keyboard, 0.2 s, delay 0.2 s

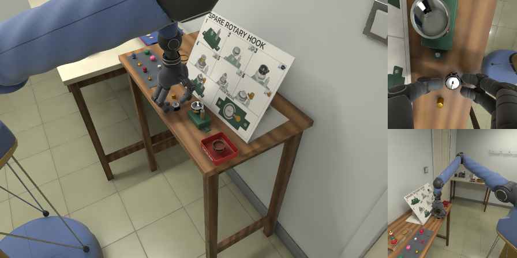R -98 723 862, -1 100 -1, -83 -2 -56, 33, tips 0 -29 159, 15 27 160, -15 27 160. Base. Camera 738, -3 70 71, 100 4 0

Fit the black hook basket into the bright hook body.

> x14 thumb 0 3 0 index 0 -4 0 middle 0 -5 0
